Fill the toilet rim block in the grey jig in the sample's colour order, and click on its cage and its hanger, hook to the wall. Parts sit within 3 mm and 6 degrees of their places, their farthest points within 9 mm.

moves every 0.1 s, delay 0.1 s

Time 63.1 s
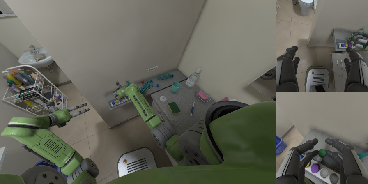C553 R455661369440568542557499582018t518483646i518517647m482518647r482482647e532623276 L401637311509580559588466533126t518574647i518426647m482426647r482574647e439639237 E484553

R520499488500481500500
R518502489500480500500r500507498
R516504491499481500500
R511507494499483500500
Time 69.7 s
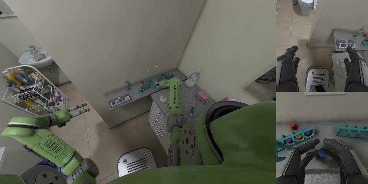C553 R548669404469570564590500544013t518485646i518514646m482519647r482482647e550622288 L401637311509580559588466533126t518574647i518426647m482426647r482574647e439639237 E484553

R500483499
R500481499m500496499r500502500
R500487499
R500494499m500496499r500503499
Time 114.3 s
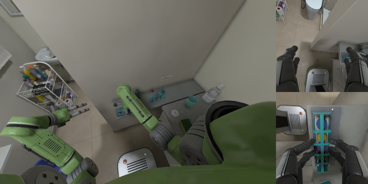C553 R479670334500600503465497594036t519475646i518526646m482526646r482474646e529617274 L401636311509580559588466533126t518574647i518426647m482426647r482574647e438639238 E484553

R501504500t499520493i501471489m501472490r501528489
R501508500t499525490i501464484m501465485r501535484
R501512499i501464483m501465484r501536483
R501516499t500526489i501464484m501465484r501536483
R502519499i500464484r500536484
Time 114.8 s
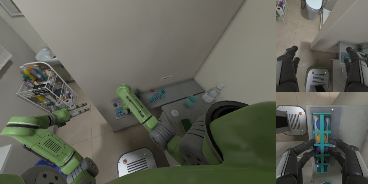C553 R478671335499600504466496594034t518475646i518525645m482525645r482474645e528617275 L401636312509580560588466533126t518574647i518426647m482426647r482574647e438639239 E484553

R504519500t500524490i500467485
R504519500
R504517500t499519492i500468486
R504509500
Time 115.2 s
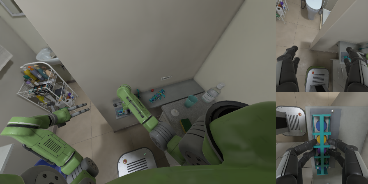C553 R478672336498600505466495594026t519480643i518522644m482525645r482474645e528618276 L401636312509580560588466533126t518574647i518426647m482426647r482574647e438639240 E484553

R504501500
R504497500
R504495500
R505495500
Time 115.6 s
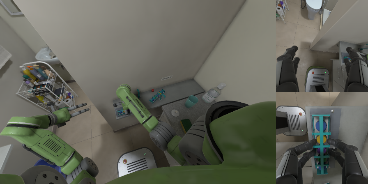C553 R479671334500600503466497594025t519480644i518521644m482524645r482474646e529617274 L402636311509580559588466533126t518574647i518426647m482426647r482574647e439639238 E484553

hold
R504498500
hold
hold
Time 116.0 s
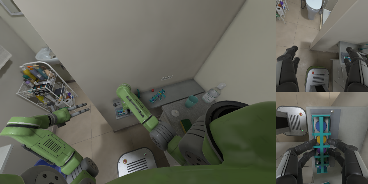C553 R478670334499600503466497594025t519480644i518521645m482524646r482474646e529617274 L402636311509580559588466533126t518574647i518426647m482426647r482574647e439639238 E484553

R504501500
R504503500
R504503500
hold
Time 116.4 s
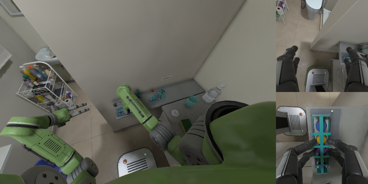C553 R478671334499600503466497594025t519480644i518521645m482524645r482474646e529617274 L402636311509580559588466533126t518574647i518426647m482426647r482574647e439639238 E484553

hold
hold
R503498500501500499500
R502496500502500498500
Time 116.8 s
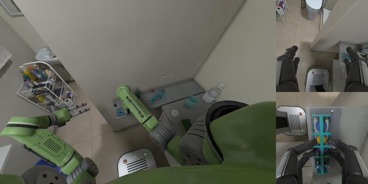C553 R478671334500600504466497594025t519480644i518521645m482524645r482474646e529617274 L402636312509580559588466533126t518574647i518426647m482426647r482574647e439639238 E484553

R502497500
R502500500
hold
R502500499
